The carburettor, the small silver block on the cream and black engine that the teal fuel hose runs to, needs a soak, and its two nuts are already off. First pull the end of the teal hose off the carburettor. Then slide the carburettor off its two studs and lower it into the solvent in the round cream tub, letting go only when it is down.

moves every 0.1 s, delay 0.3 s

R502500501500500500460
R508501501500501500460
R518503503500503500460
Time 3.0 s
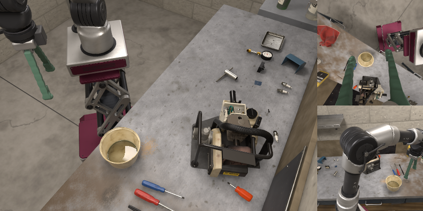C553 R422631368500600500478500598096e431543451

R531506505500505500460
R541508507499508499460
R548510507499510498473
R553511508500512498500
R556511509500513498500
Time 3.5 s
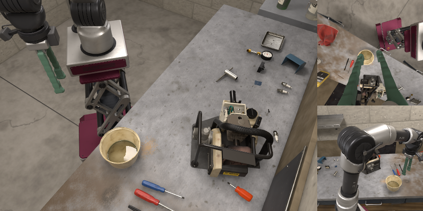C553 R431633369500600500484500599028e432543453

R556511508499514498500
R555512509499515498500
R555512509499515497500
R556511509499516497500
R555511509499517497500
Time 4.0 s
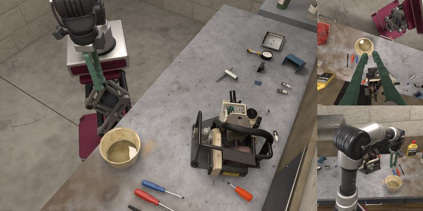C553 R459639374503600497508502600014e438542453

R555511509499517497500
R555511508499517497500e508503493
R555511508499517497500
R555512508499518497500
R555512509499518497500
